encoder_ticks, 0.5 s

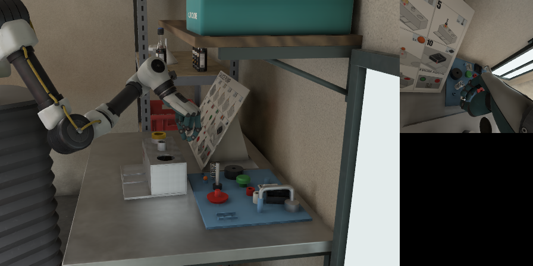R joints 10 24 108 -11 -103 64, 417 -436 134, -1 -1 -100, 36 -93 0, 7, tips 15 36 124, 24 59 126, 6 56 125, -10 43 56, -22 42 51. Torso joints 394. Base. Camera -487 -1278 517, 72 63 -29, 66 -75 0
2161,2316,3274,1918,878,2775,7,15,36,124,24,59,126,6,56,125,-10,43,56,-22,42,51,394,0,0,2048

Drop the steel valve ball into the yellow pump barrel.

2165,2104,3405,1709,810,2607,0,18,48,121,22,50,123,6,53,124,-10,43,55,-22,42,51,394,0,0,2048
